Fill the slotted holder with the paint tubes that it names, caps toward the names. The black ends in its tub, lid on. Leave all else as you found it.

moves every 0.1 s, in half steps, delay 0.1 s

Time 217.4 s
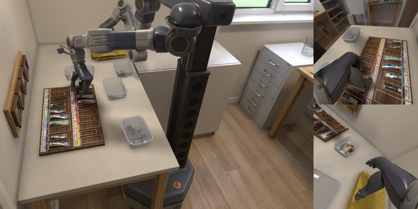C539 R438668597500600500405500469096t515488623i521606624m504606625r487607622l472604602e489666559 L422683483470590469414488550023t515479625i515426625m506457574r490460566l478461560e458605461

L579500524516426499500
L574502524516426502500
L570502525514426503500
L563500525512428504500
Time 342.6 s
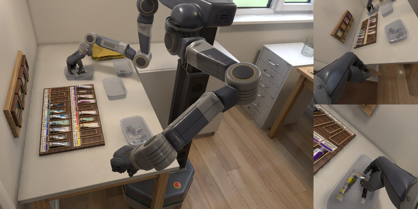C539 R398702553500600500405500470010t515529624i515564626m506543574r490540566l479539559e496667550 L493668362500600500574500433000t514461625i518450625m507457573r490459565l479461559e567593385

Ri501494500
Rt500504500i501493499
Ri501493499
Rt500500499i500498499
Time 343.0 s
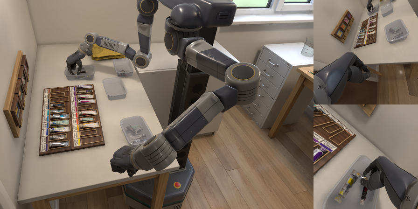C539 R398702552499600500405499470003t515533624i516558626m506543574r490540566l479539559e496667550 L492668362500600500574500433000t514461625i518450625m507457573r490459565l479461559e567593385

Rt501505498i501495498m500500499r500500499l500500499
Rt501510497i501492497m501500497r500500497l500500497
hold
Rt501509498m500500497r500500497l501500497
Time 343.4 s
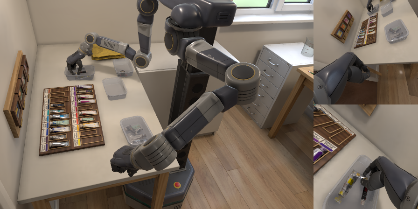C539 R398702552500600500405500470002t515533624i516557625m506543572r490540564l479539558e496667550 L492668362500600500574500433000t514461625i518450625m507457573r490459565l479461559e567593385

Rm500500497r500500497l501501498
R502502503m500500497l501501498
Rm500500497r500500497l500500498
hold
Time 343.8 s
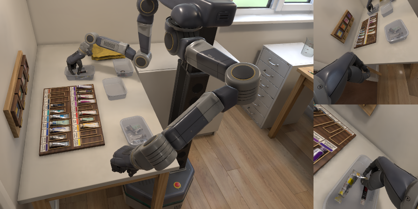C539 R398702553500600500405500470002t515533624i516557625m507544568r490540561l479540554e496667550 L492668362500600500574500433000t514461625i518450625m507457573r490459565l479461559e567593385

Rm500500497r500501497l500500498
R502494503
R502480503
R501454502m500501498r500501498l500501499
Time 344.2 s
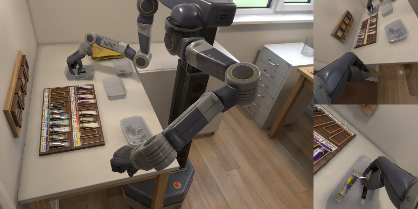C539 R398700553500600500405500470002t515534624i516557625m507544565r490541558l479540553e496667550 L492668362500600500574500433000t514461625i518450625m507457573r490459565l479461559e567593385

R501430502
R502422496500498500500
R507428488500494500500i502491498m500501498r499501499l500501499
R514452464500484500500
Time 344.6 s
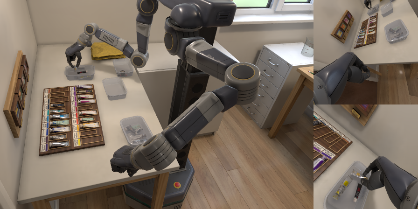C539 R399685551500600500405500468003t515534624i516557625m507545563r490542556l478541551e491667550 L492668362500600500574500433000t514461625i518450625m507457573r490459565l479461559e567593385

R523478434502474499500
R532492411503466501500t500505499i500495498r500501500
R537498398502462503500
R541500393502460503500t499499502i499500502m500498512r500498510l501497509
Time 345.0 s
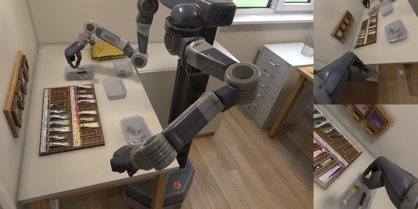C539 R405682533499600502415500447000t516539623i517551624m507546562r490542556l478542551e494667550 L492668362500600500574500433000t514461625i518450625m507457573r490459565l479461559e567593385

R540500391501458502500t500500502
R538500392501458502500t500502501i500499501
R538500392501458502500t500505500
R528498428501472502500t500504499i501496499l500501500
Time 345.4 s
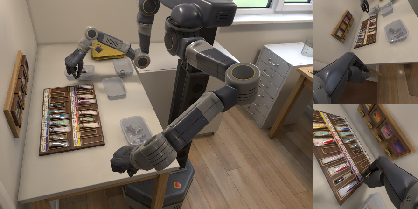C539 R413682508496600503436500423000t515539625i516552626m507543574r490540566l479539560e494667550 L492668362500600500574500433000t514461625i518450625m507457573r490459565l479461559e567593385

R512498475t501509497i502490497m500500498r500500498l500501498
Rt500505498i501494498m500500497r500500497l501500497
Rm500500497l501500497
R502500503500500500500m500500497r500500497
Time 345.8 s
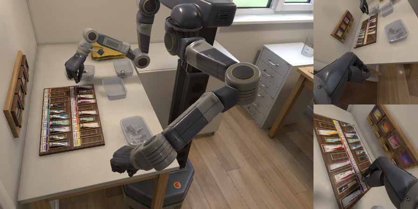C539 R415682505496600503440500420000t515540624i517551625m507544571r490540563l479539557e493667550 L492668362500600500574500433000t514461625i518450625m507457573r490459565l479461559e567593385

Rm500500497r500501498l500501498
Rr500501498
Ri501496499
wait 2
Rt500504498
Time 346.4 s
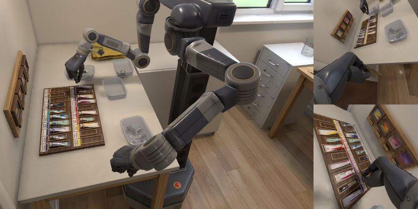C539 R415682505496600504440500420000t515540624i517551626m507544569r490541561l479540555e493667550 L492668362500600500574500433000t514461625i518450625m507457573r490459565l479461559e567593385

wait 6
Rt500504499i500497499
hold
hold
hold
Ri501498499
hold
hold
Rt500503499i500501500m500500501r500500501
Rl500500501
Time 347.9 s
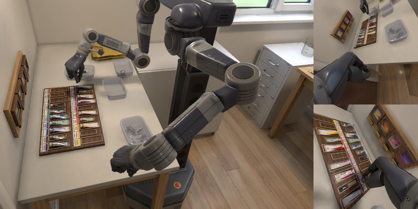C539 R415682505496600504440500420000t514538624i518549625m507543570r490541562l478540556e493667550 L492668362500600500574500433000t514461625i518450625m507457573r490459565l479461559e567593385

Rm500500502r500500502
Ri500501500
hold
hold
hold
hold
hold
hold
hold
hold
hold
hold
hold
hold
hold
Rt500503498
hold
Rt500504498
Ri500501500m500500499r500500499
Rm500500498l501500499
Rr500500498
hold
hold
Ri500501500
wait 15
Ri500502500
Ri500502500
Ri500502500
Ri500502500
Ri500502500
Ri500502500
Ri500502500
Rt500504499i500502500
Ri500502500
Ri500502500
Ri500502500
Ri500502500
Ri500502500
Ri500502500
Ri500502500
Ri500502500
Ri500502500
Ri500502500
Ri500502500
Ri500502500
Ri500502500
Ri500502500
Ri500502500
Ri500502500
Ri500502500
Ri500502500
Ri500502500
Ri500502500
Ri500502500
Ri500502500
Ri500502500
R499498506t500502498i500503500
R496498512500504500500t500496500i499509502m500500502r500500502l500500502
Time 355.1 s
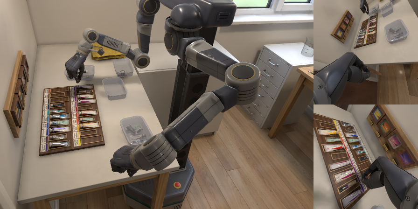C539 R415682505496600504440500420000t514538624i519549625m507544569r490541561l479540555e493667550 L492668362500600500574500433000t514461625i518450625m507457573r490459565l479461559e567593385

R491500533500510500500t500489500i498520503m500500505l500500503
R482500563499518498500t500487500i498523502m500500505r500500502
R474500587496526498500t500491500i497518501r500500502
R468500603496530498500i498506498r500500502l500500501
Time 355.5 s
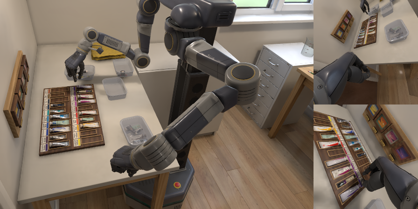C539 R412682514497600503432500427013t514527623i517567628m507543573r490541563l479540558e494667550 L492668362500600500574500433000t514461625i518450625m507457573r490459565l479461559e567593385

R464502611498532497500t500500501i499499498r500500502l500499501
R462504612498534497500t500501501
R465510608497534499500r500500501l500499501
R470522598497530499500t500502500
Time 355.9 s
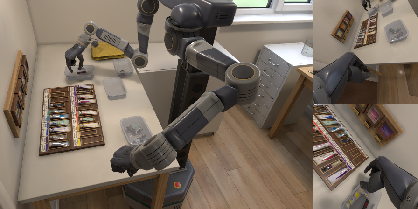C539 R404683538499600501416500446015t514526624i515568626m507544574r490541565l479539559e492667550 L492668362500600500574500433000t514461625i518450625m507457573r490459565l479461559e567593385

R478526578499522498500
R486518548500514500500
R494510523
R500504510500502500500
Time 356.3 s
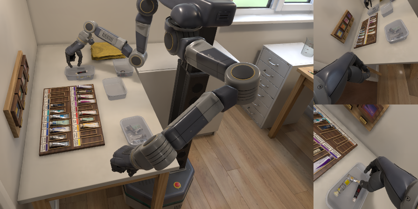C539 R399687552500600500409500458014t514527624i515568626m507544574r490541566l478539560e490667550 L492668362500600500574500433000t514461625i518450625m507457573r490459565l479461559e567593385

hold
hold
Rt500501500
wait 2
Lt500496499
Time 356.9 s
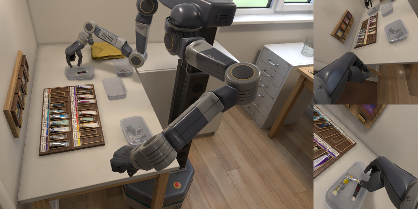C539 R399688552500600500409500459013t514528624i515568626m507544574r490541566l478539560e490667550 L492668362500600500574500433000t514461625i518450625m507457573r490459565l479461559e567593385

R501500502
hold
hold
hold
hold
Lt500497499
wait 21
R504502499
R508508497
R506518498
R503530501
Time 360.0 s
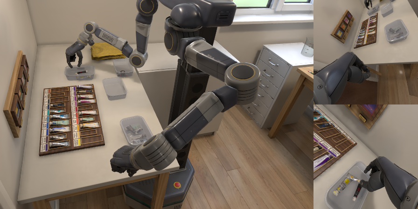C539 R400689551500600500409500459013t514528624i515568626m507544574r490541566l478539560e492667550 L492668362500600500574500433000t514461625i518450625m507457573r490459565l479461559e567593385

R501542502
R501548502
R501546502
R502536503
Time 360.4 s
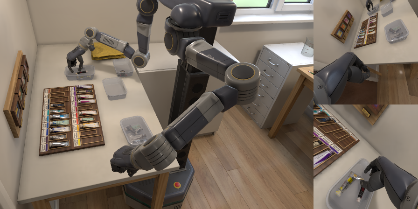C539 R400698551501600500409500459013t514528624i515568626m507544574r490541566l478539560e495667550 L492668362500600500574500433000t514461625i518450625m507457573r490459565l479461559e567593385

R502522503
R501510502
R501504502i499500500
Ri499500500
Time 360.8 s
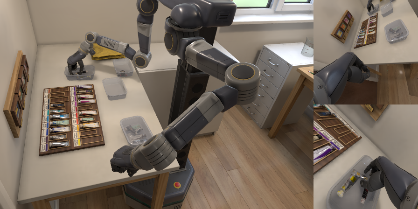C539 R400702551500600500409500459013t514528624i515567626m507544574r490541566l478539560e496667550 L493668362500600500574500433000t514461625i518450625m507457573r490459565l479461559e567593385

Rt501503500i500497500
R502504503t500504500
Rt500504500i500497500
Rt500504500i500496500
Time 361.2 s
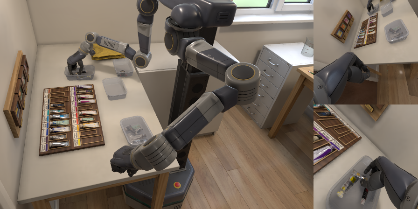C539 R400702551500600500409499459009t515531624i515566626m507544574r490541566l478539560e496667550 L492668362500600500574500433000t514461625i518450625m507457573r490459565l479461559e567593385

Rt500504500
Rt500504500i500496500
Rt500504500i501496500
Rt500504500i501496500
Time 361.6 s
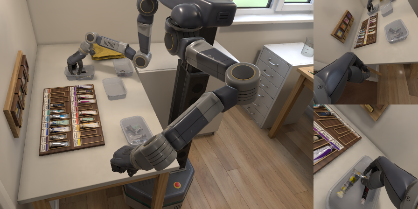C539 R400702551499600500409499459003t515535624i515562626m507544574r490541566l478539560e496667550 L492668362500600500574500433000t514461625i518450625m507457573r490459565l479461559e567593385

Rt500501500i500498500
Rt501504498i501494498m500500499r500500499l501500499
Rt501508497i502489496m500500497r500500497l501500497
hold
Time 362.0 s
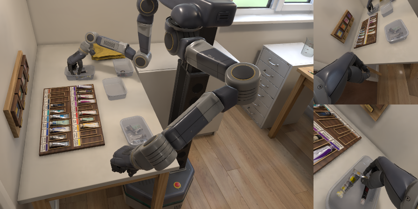C539 R400702551500600500409499459001t515536624i516560626m507544573r490540565l479539558e496667550 L492668362500600500574500433000t514461625i518450625m507457573r490459565l479461559e567593385

Rt501509497m500500497r500500497l501500497
Rm500500497r500500497l501500497
Rm500500497
Rm500500497r500500497l500500498
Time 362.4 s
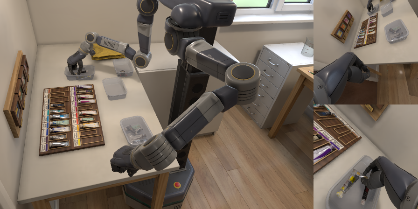C539 R400702551500600500409500459001t515536624i516560625m507544569r490540561l480539555e496667550 L492668362500600500574500433000t514461625i518450625m507457573r490459565l479461559e567593385

Lt501496499
Rm500500497r500501497l500501498
hold
R502492503m500500497
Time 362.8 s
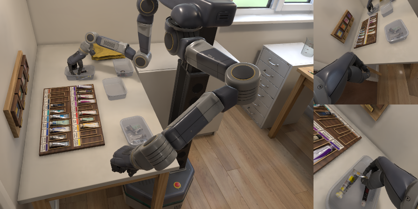C539 R400702551500600500409500459001t515536624i516560625m507544566r491541558l479540553e496667550 L492668362500600500574500433000t514461625i518450625m507457573r490459565l479461559e567593385

R502478503r499501498l500501499
R501450502
R501424502m500501498 Lt500497499
R504420492501498502500r500502499l500501499
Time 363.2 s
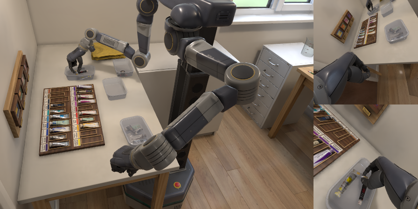C539 R400692551500600500409500459000t515537624i516559625m507544563r490542556l479541551e493667550 L492668362500600500574500433000t514461625i518450625m507457573r490459565l479461559e567593385

R510432479501492502500
R519456449500482500500
R529482418502470499500
R536496396503464501500
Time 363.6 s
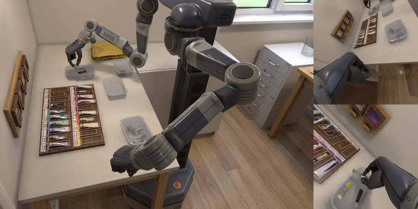C539 R404682540499600501415500447001t515537624i516559625m507545562r490543556l478542551e492667550 L492668362500600500574500433000t514461625i518450625m507457573r490459565l479461559e567593385

R538500388502460503500 Li500499500l500499500
R541500385502458503500
R541500385501458502500
R541500385501460502500
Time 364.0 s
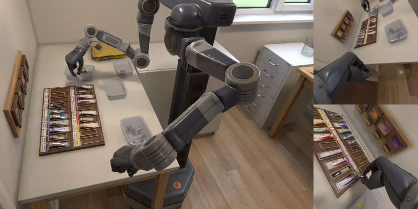C539 R412682514497600503436500424001t515537624i516559625m507545562r490543556l478542551e494667550 L492668362500600500574500433000t514461625i518450625m507457573r490459565l479460559e567593385

R538500385502460503500
R538500385501458504500
R541500385499458503500
R541498385499460503500
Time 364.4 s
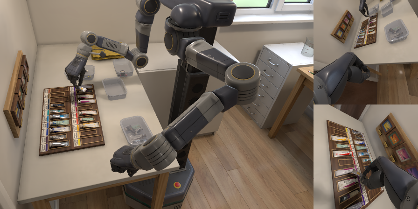C539 R421682488493600503462501407001t515537624i516559625m507545562r490543556l478542551e488667548 L492668362500600500574500433000t514461625i518450625m507457573r490459565l479460559e567593385

R541498385499460503500
R541500385498458504500
R541502385498458504500
R539512387498460504500
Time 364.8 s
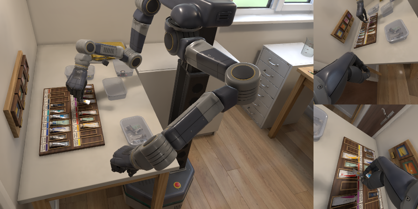C539 R428682466490600501489500401001t515537624i516559625m507545562r490543556l478542551e481665543 L492668362500600500574500433000t514461625i518450625m507457573r490459565l479460559e567593385

R539524387498460504500t502509498
R536534393498462504500
R534540404498464504500 Li500498500
R525532433497474502500
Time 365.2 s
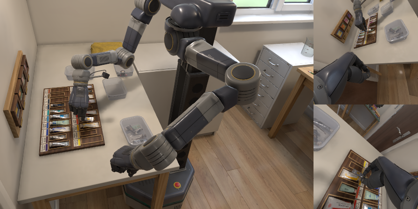C539 R437690438488599498522501402000t516537624i516560625m507545562r490543556l478542551e469658530 L492668362500600500574500433000t514461625i518450625m507457573r490459565l479460559e567593385

R514518464498486501500
R505506487
hold
R499498503
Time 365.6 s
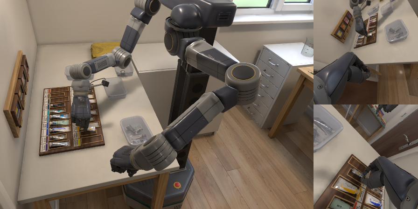C539 R439692433487599497528501404000t516537624i516560625m507545562r490543556l478542551e468657527 L492668362500600500574500433000t514461625i518450625m507457573r490459565l479460559e567592385

hold
hold
hold
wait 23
R501504504494496499500
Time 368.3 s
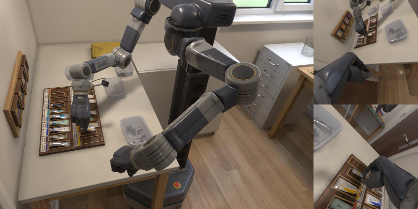C539 R439692433487599497528500404000t516537624i516560625m507545562r490543556l478542551e468657527 L492668362500600500574500433000t514461625i518450625m507457573r490459565l479460559e567593385

R499510506488492496500
R500518507487492495500
R499524506488494496500
R501522504
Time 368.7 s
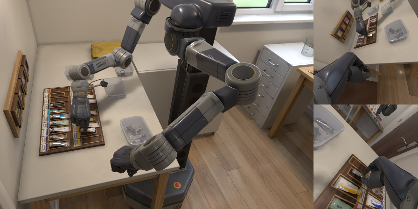C539 R439695433490599489533492406000t516537624i516560625m507545562r490543556l478542551e469658529 L492668362500600500574500433000t514461625i518450625m507457573r490459565l479460559e567593385

R502512503
R501504502
Rt500507498i500494499
Rt500502499i500498499
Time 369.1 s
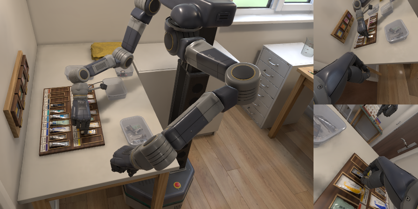C539 R439698433491599487533490406000t516537624i516559625m507545562r490543556l478542551e470659530 L492668362500600500574500433000t514461625i518450625m507457573r490459565l479460559e567593385

Rt500499500i500501500
Rt500497500i500502499
Rt500496500i500503500
Rt500495500i500504500
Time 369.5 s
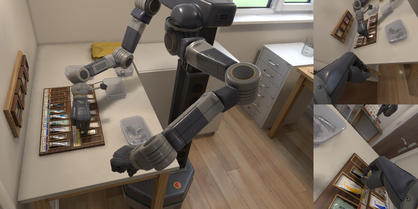C539 R439698433491599487533491406002t516536624i516562625m507545562r490543556l478542551e470659530 L492668362500600500574500433000t514461625i518450625m507457573r490459565l479460559e567593385

R502500503t500491500i500502500m500499505r500498504l500499504
Rt499494500i499501500m500499506r500499503l500499503
Rm499500506r500498507l501498505
Rm499500504r500499504l500500503
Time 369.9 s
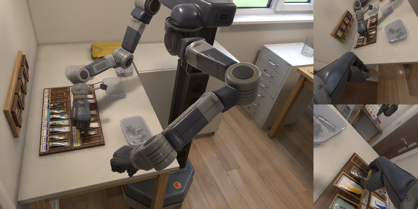C539 R439698434491599487533491406011t516528624i515565625m507544567r490542559l478541554e470659530 L492668362500600500574500433000t514461625i518450625m507457573r490459565l479460559e567593385

Rr500500504l500500503
Rm500500502r500500502l500500503
Rm500500502r500500502l500500502
Rm500500502r500500502
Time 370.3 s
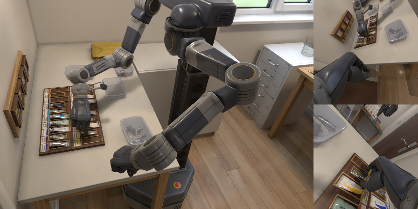C539 R439698433491599487533491406012t515528624i515565625m506544570r490541564l478540558e470659530 L492668362500600500574500433000t514461625i518450625m507457573r490459565l479460559e567593385

Rm500500502r500500502l501500501
Rm500500502r500499501
Rm500500502r500499501
Rm500500502l500499501
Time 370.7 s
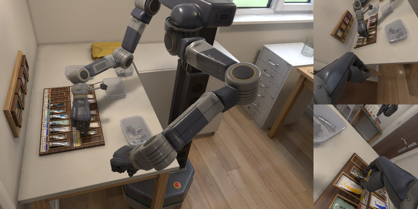C539 R439698433491599487533491406012t515528624i515565625m506543573r490541566l479540559e470659530 L492668362500600500574500433000t514461625i518450625m507457573r490459565l479460559e567593385

hold
hold
hold
hold
hold
hold
hold
hold
hold
Li500498500
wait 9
R501496502t500499500i500502500
R501488502t500490500i500510500
R501474504t500482500i500518500
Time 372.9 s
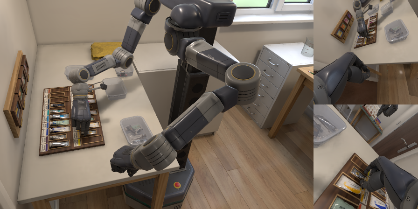C539 R439697433491599487533490406015t515526624i515568625m506543574r490540566l479539560e470659530 L492668362500600500574500433000t514461625i518450625m507457573r490459565l479460559e567593385

R498450511500506500500t500476500i500524500
R496432522500516500500t500476500i500523500
R493444546502534499500i500515500
R488466571502552496500
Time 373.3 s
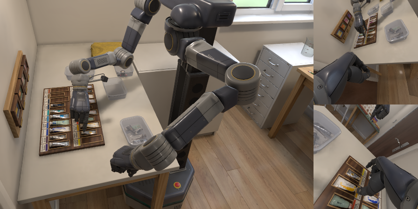C539 R438686437489599488525491404054t515500624i515594626m506543574r490540566l479539560e470659531 L492668362500600500574500433000t514461625i518450625m507457573r490459565l479460559e567593385

R483484586502564496500
R480494591503570498500
R479500594501572497500
R479502594501572497500
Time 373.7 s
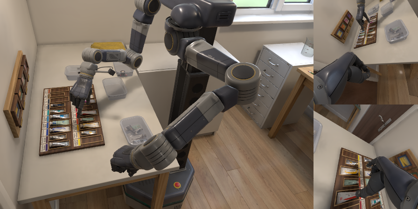C539 R433683458488599495470491405061t515495624i515598626m506543574r490540566l479539560e486666544 L492668362500600500574500433000t514461625i518450625m507457573r490459565l479460559e567593385

R479502594502572496500
R479500594502572496500
R478500592501572497500
R479502594501572497500
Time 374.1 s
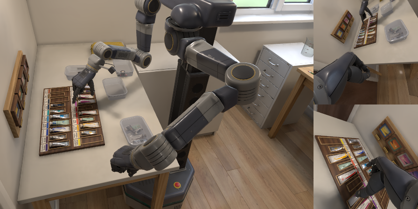C539 R429683476490599501429493430061t515495624i515598626m506543574r490540566l479539560e494667549 L492668362500600500574500433000t514461625i518450625m507457573r490459565l479460559e567593385

R479502594501572497500
R477502595499572496500
R477500595499572496500
R477502595501572497500
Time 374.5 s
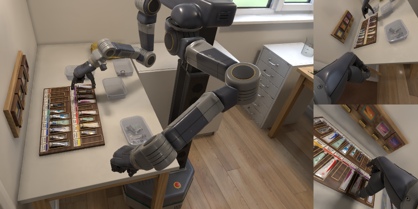C539 R423684499495600504401495484061t515495624i515598626m506543574r490540566l479539560e501667553 L492668362500600500574500433000t514461625i518450625m507457573r490459565l479460559e567593385

R477502595499570498500
R479502594499570498500
R479500594498572497500
R477500595497572499500
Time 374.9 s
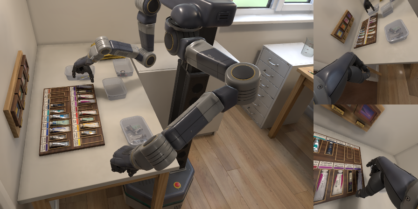C539 R419684519499600504407497537061t515495624i515598626m506543574r490540566l479539560e499667552 L492668362500600500574500433000t514461625i518450625m507457573r490459565l479460559e567593385

R477500595497572499500
R480500596497572499500
R479500594497570499500
R479502594498570501500
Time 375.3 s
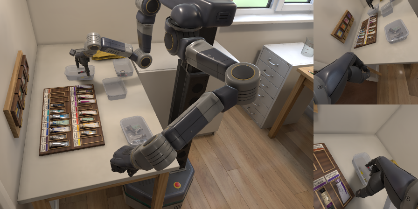C539 R414684537500600502435499576061t515495624i515598626m506543574r490540566l479539560e495667549 L492668362500600500574500433000t514461625i518450625m507457573r490459565l479460559e567593385

R482510587498566501500
R484518576498556501500
R490518553498538501500
R496514529500520500500
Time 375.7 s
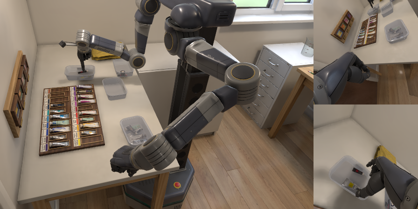C539 R410687555500600500478500598061t515495624i515598626m506543574r490540566l479539560e487666546 L492668362500600500574500433000t514461625i518450625m507457573r490459565l479460559e567593385

hold
hold
hold
hold
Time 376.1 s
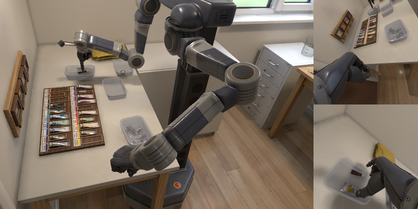C539 R410688556500600500481500598061t515495624i515598626m506543574r490540566l479539560e486666546 L492668362500600500574500433000t514461625i518450625m507457573r490459565l479460559e567593385

hold
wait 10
R502500503498502501500i500501500
R502504503493500500500t500499500i500502500
R503512505489500498500
